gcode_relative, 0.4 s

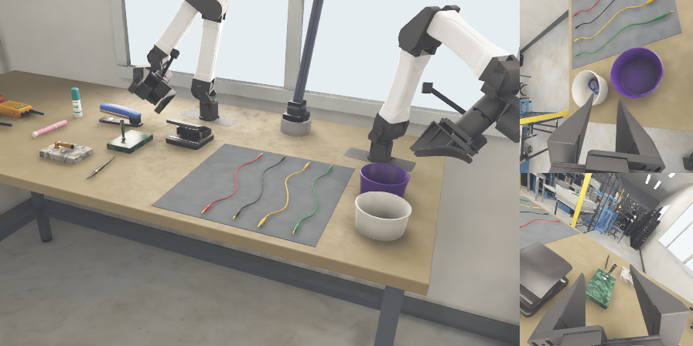R 267 -358 980, 92 36 -13, 36 -68 64, 75. L 279 435 989, 45 -51 -73, -81 12 -58, 41. Camera 1333 607 1433, -78 -43 -46, -50 87 3

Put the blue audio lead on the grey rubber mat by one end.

T2 G91 G1 X40.4 Y-9.0 Z-6.2 A18.0 B-2.1 C-28.5 S27.0
